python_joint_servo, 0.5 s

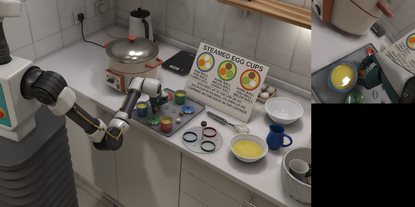R joints 17 28 97 31 -75 -4, 523 -370 20, 0 0 -100, 99 13 0, 32, tips 15 24 124, 24 71 125, 6 70 125, -10 40 66, -21 39 59. Torso joints 407. Base. Camera -952 -1046 1236, 73 34 -59, 42 -91 0
arm.servo_j([0.298, 0.486, 1.688, 0.547, -1.314, -0.074])
arm.gripper.move(0.032)
arm.move_thumb(0.015, 0.024, 0.124)
arm.move_index(0.024, 0.071, 0.125)
arm.move_middle(0.006, 0.070, 0.125)
arm.move_ring(-0.010, 0.040, 0.066)
arm.move_little(-0.021, 0.039, 0.059)
torso.move(0.407)
base.move(0.000, 0.000, 0.000)

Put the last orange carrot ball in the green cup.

arm.gripper.move(0.025)
arm.move_thumb(0.015, 0.028, 0.124)
arm.move_index(0.024, 0.064, 0.125)
arm.move_middle(0.006, 0.066, 0.125)
arm.move_ring(-0.010, 0.040, 0.065)
